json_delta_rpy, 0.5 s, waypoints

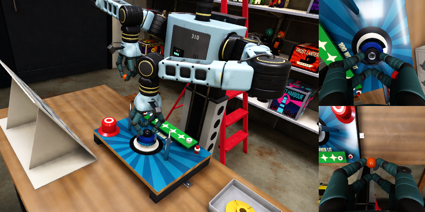R 355 -83 201, 0 0 -100, 0 -100 0, 16, tips 19 -17 131, 19 15 130, -19 6 128, -19 -6 128. L 436 129 103, 0 0 -100, 93 -37 0, 27, tips 19 22 130, 19 -22 130, -19 -6 125, -19 5 125. Base. Camera 850 576 534, -63 -60 -49, -73 68 10

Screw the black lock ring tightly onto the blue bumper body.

{"right": {"position": {"x": -0.4, "y": -0.1, "z": 0.1}, "rotation": {"roll": 0.0, "pitch": -0.1, "yaw": 0.0}, "grip": 0.00, "thumb": {"thumb_x": 0.4, "thumb_y": 9.1, "thumb_z": -3.4}, "index": {"index_x": -1.0, "index_y": -15.0, "index_z": -6.0}, "middle": {"middle_x": 0.0, "middle_y": -6.9, "middle_z": -3.4}, "ring": {"ring_x": 0.0, "ring_y": 6.8, "ring_z": -3.3}}, "left": {"position": {"x": -12.2, "y": 18.0, "z": 0.2}, "rotation": {"roll": -0.2, "pitch": 0.0, "yaw": -70.6}, "grip": 0.11, "thumb": {"thumb_x": -0.1, "thumb_y": -19.5, "thumb_z": -7.7}, "index": {"index_x": 0.0, "index_y": 29.4, "index_z": -14.0}, "middle": {"middle_x": 0.0, "middle_y": 11.5, "middle_z": -6.0}, "ring": {"ring_x": 0.0, "ring_y": -11.3, "ring_z": -6.0}}, "base": {"forward": -0.1, "left": 0.1, "turn_left": 0.0}}
